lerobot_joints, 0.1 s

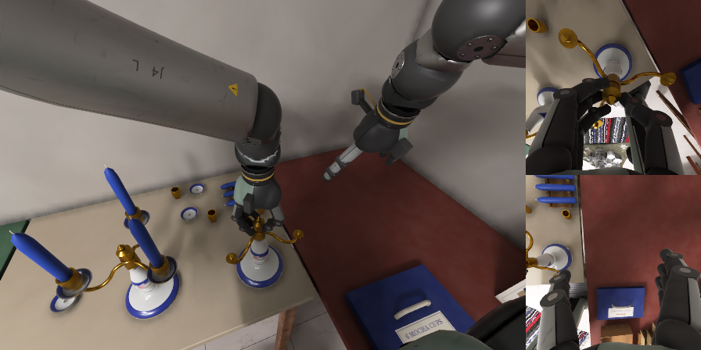R joints 168 62 -139 133 -83 19 -125, 432 -359 311, 33 -10 -94, 6 -99 13, 126, tips 0 -75 145, 23 74 147, 0 74 147, -23 74 147. L joints 138 -14 -123 97 -39 41 -105, 429 -128 200, 0 0 -100, -66 -75 0, 20, tips 0 17 144, 23 -14 146, 0 -21 148, -23 -9 144. Torso joints 685. Base. Camera 133 -31 620, 71 -25 -66, -34 -94 0
{"right_j1.pos": 168.4, "right_j2.pos": 61.7, "right_j3.pos": -138.7, "right_j4.pos": 132.9, "right_j5.pos": -83.4, "right_j6.pos": 19.1, "right_j7.pos": -125.2, "right_grip.pos": 100, "right_thumb_x.pos": 0.0, "right_thumb_y.pos": -75.3, "right_thumb_z.pos": 145.1, "right_index_x.pos": 23.0, "right_index_y.pos": 73.6, "right_index_z.pos": 146.7, "right_middle_x.pos": 0.0, "right_middle_y.pos": 73.6, "right_middle_z.pos": 146.7, "right_ring_x.pos": -23.0, "right_ring_y.pos": 73.6, "right_ring_z.pos": 146.7, "left_j1.pos": 138.3, "left_j2.pos": -13.6, "left_j3.pos": -122.5, "left_j4.pos": 96.6, "left_j5.pos": -38.6, "left_j6.pos": 41.1, "left_j7.pos": -105.3, "left_grip.pos": 16, "left_thumb_x.pos": 0.0, "left_thumb_y.pos": 16.7, "left_thumb_z.pos": 144.3, "left_index_x.pos": 23.0, "left_index_y.pos": -14.4, "left_index_z.pos": 145.6, "left_middle_x.pos": 0.0, "left_middle_y.pos": -21.2, "left_middle_z.pos": 147.5, "left_ring_x.pos": -23.0, "left_ring_y.pos": -9.3, "left_ring_z.pos": 144.3, "t1.pos": 685.1, "forward.pos": 0.0, "left.pos": 0.0, "turn_left.pos": 0.0}

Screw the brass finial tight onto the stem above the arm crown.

{"right_j1.pos": 168.3, "right_j2.pos": 61.7, "right_j3.pos": -138.7, "right_j4.pos": 132.9, "right_j5.pos": -83.3, "right_j6.pos": 19.0, "right_j7.pos": -125.2, "right_grip.pos": 100, "right_thumb_x.pos": 0.0, "right_thumb_y.pos": -75.3, "right_thumb_z.pos": 145.1, "right_index_x.pos": 23.0, "right_index_y.pos": 73.6, "right_index_z.pos": 146.8, "right_middle_x.pos": 0.0, "right_middle_y.pos": 73.6, "right_middle_z.pos": 146.8, "right_ring_x.pos": -23.0, "right_ring_y.pos": 73.6, "right_ring_z.pos": 146.8, "left_j1.pos": 138.6, "left_j2.pos": -13.6, "left_j3.pos": -123.5, "left_j4.pos": 96.7, "left_j5.pos": -37.4, "left_j6.pos": 41.3, "left_j7.pos": -132.6, "left_grip.pos": 17, "left_thumb_x.pos": 0.0, "left_thumb_y.pos": 17.6, "left_thumb_z.pos": 144.3, "left_index_x.pos": 23.0, "left_index_y.pos": -15.4, "left_index_z.pos": 145.6, "left_middle_x.pos": 0.0, "left_middle_y.pos": -22.2, "left_middle_z.pos": 147.5, "left_ring_x.pos": -23.0, "left_ring_y.pos": -9.8, "left_ring_z.pos": 144.7, "t1.pos": 685.4, "forward.pos": 0.2, "left.pos": 0.0, "turn_left.pos": 0.0}
